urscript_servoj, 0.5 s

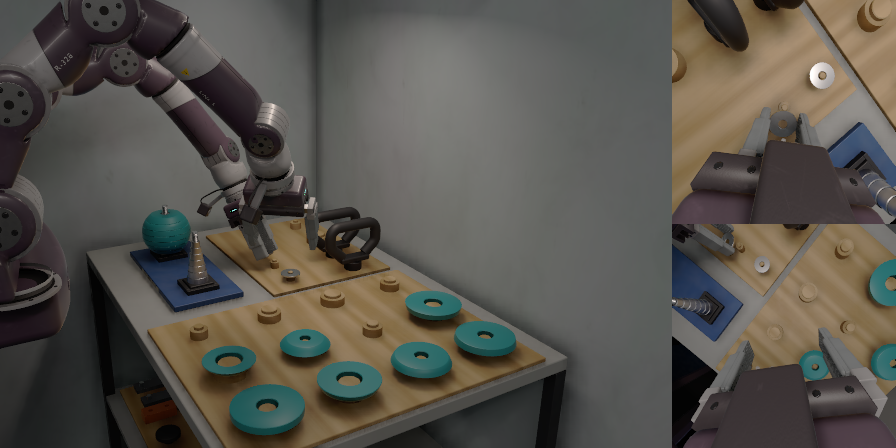R joints 10 13 23 100 37 37 -88, 486 -180 174, 27 32 -91, 76 -64 0, 94. L joints -4 41 23 81 50 26 -89, 569 78 46, 27 -36 -89, -76 -65 3, 38. Torso joints 683. Base. Camera 16 -1146 579, 48 81 -33, 86 -51 1
servoj([0.1676, 0.2274, 0.3955, 1.7532, 0.6413, 0.6376, -1.5366]) # right
rq_move(0) # right
servoj([-0.0670, 0.7157, 0.3934, 1.4089, 0.8813, 0.4600, -1.5602]) # left
rq_move(151) # left
set_torso([0.683])
set_base([0.000, 0.000, 0.0000])

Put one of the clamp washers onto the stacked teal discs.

servoj([-0.1436, 0.8227, 0.1946, 1.3874, 0.3293, 0.5693, -0.9802]) # left
rq_move(174) # left
set_base([0.000, 0.000, -0.0002])
